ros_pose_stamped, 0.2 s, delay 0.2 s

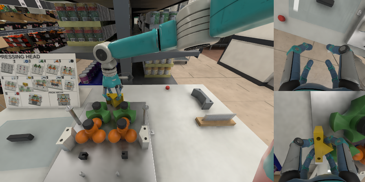R 515 -120 917, -2 1 -100, -27 96 2, 33, tips 0 -22 122, 25 0 122, 0 25 122, -22 0 122. L 382 340 1015, 1 -1 -100, 58 -82 1, 54, tips 0 33 123, 33 0 123, 0 -34 123, -33 0 123. Base. Head -30 38. Camera 151 -43 1228, 68 -39 -62, -50 -87 0
right_pose: {position: {x: 0.5155, y: -0.1200, z: 0.9166}, orientation: {x: 0.138, y: -0.990, z: -0.008, w: 0.010}}
right_gripper: {position: 0.0333}
right_thumb: {thumb_x: 0.0000, thumb_y: -0.0220, thumb_z: 0.1217}
right_index: {index_x: 0.0247, index_y: 0.0000, index_z: 0.1220}
right_middle: {middle_x: 0.0000, middle_y: 0.0248, middle_z: 0.1222}
right_ring: {ring_x: -0.0215, ring_y: 0.0000, ring_z: 0.1219}
left_pose: {position: {x: 0.3820, y: 0.3398, z: 1.0146}, orientation: {x: 0.953, y: 0.303, z: 0.004, w: 0.005}}
left_gripper: {position: 0.0539}
left_thumb: {thumb_x: 0.0000, thumb_y: 0.0334, thumb_z: 0.1229}
left_index: {index_x: 0.0333, index_y: 0.0000, index_z: 0.1231}
left_middle: {middle_x: 0.0000, middle_y: -0.0340, middle_z: 0.1231}
left_ring: {ring_x: -0.0334, ring_y: 0.0000, ring_z: 0.1229}
base: {forward: 0.0000, left: 0.0000, turn_left: 0.000}
head: {pan: -0.523, tilt: 0.664}

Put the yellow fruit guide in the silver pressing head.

right_pose: {position: {x: 0.5154, y: -0.1195, z: 0.8995}, orientation: {x: 0.138, y: -0.990, z: -0.008, w: 0.009}}
right_gripper: {position: 0.0182}
right_thumb: {thumb_x: 0.0010, thumb_y: -0.0110, thumb_z: 0.1167}
right_index: {index_x: -0.0033, index_y: 0.0050, index_z: 0.1070}
right_middle: {middle_x: 0.0050, middle_y: -0.0032, middle_z: 0.1062}
right_ring: {ring_x: -0.0026, ring_y: 0.0060, ring_z: 0.1129}
left_pose: {position: {x: 0.3821, y: 0.3398, z: 1.0145}, orientation: {x: 0.953, y: 0.303, z: 0.004, w: 0.005}}
left_gripper: {position: 0.0538}
left_index: {index_x: 0.0326, index_y: 0.0000, index_z: 0.1230}
left_middle: {middle_x: 0.0000, middle_y: -0.0341, middle_z: 0.1231}
left_ring: {ring_x: -0.0336, ring_y: 0.0000, ring_z: 0.1229}
